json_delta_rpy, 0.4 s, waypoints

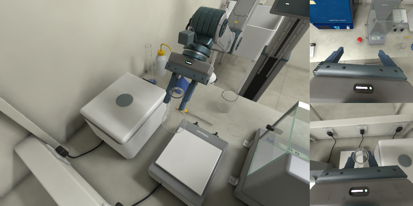R 881 -227 327, 71 2 -71, 3 -100 0, 36. L 435 382 479, 58 -9 -81, -13 -99 2, 110. Camera 1114 -105 649, -49 -40 -78, -59 81 -5

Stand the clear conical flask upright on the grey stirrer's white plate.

{"right": {"position": {"x": 26.2, "y": 80.1, "z": -66.7}, "rotation": {"roll": -0.1, "pitch": 0.1, "yaw": 4.5}, "grip": 0.00}, "left": {"position": {"x": -0.1, "y": 0.8, "z": -0.3}, "rotation": {"roll": 0.0, "pitch": -0.1, "yaw": 0.0}}}
